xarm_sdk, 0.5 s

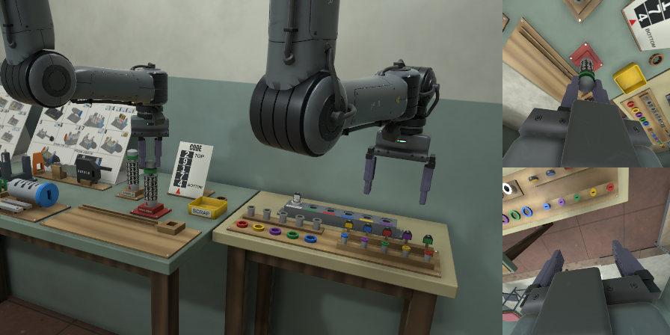R 394 -345 993, 0 0 -100, 0 -100 0, 94. L 419 285 948, 0 0 -100, 68 -73 0, 29. Base. Camera -416 -399 1244, 87 40 -27, 43 -90 5
right.set_servo_cartesian([393.8, -344.7, 993.3, -180.0, 0.0, 0.0])
right.set_gripper_position(850)
left.set_servo_cartesian([418.7, 285.0, 947.8, -179.8, -0.2, 42.8])
left.set_gripper_position(263)
base.move(0.0, 0.0, 0.0)

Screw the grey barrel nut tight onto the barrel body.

right.set_servo_cartesian([394.1, -344.9, 993.7, -180.0, 0.0, 0.0])
left.set_servo_cartesian([418.5, 285.3, 947.7, -179.9, -0.1, -22.6])
left.set_gripper_position(4)
